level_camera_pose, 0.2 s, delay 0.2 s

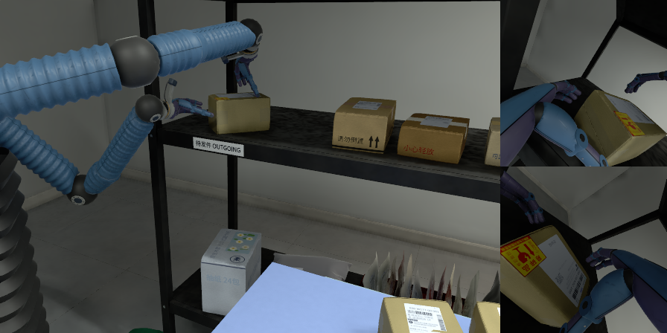R 0 248 1495, 24 96 17, -33 -8 94, 116, tips 15 -40 132, 23 124 133, 5 124 134, -11 124 129. L -151 315 1456, 91 26 33, 34 0 -94, 116, tips 15 40 132, 23 -125 133, 6 -125 133, -11 -124 130. Camera 731, 0 34 94, 100 -1 0
R500562624524596517467492594116t500500500i500500500m500500500r500500500 L462579614591526533534500406116t500500500i500500500m500500500r500500500

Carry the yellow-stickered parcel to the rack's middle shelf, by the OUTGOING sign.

R493560602523596517467492594116t500492493i500507495m501507494r501509494 L455578598591526533534500406116t500508493i500494495m500493495r500493494
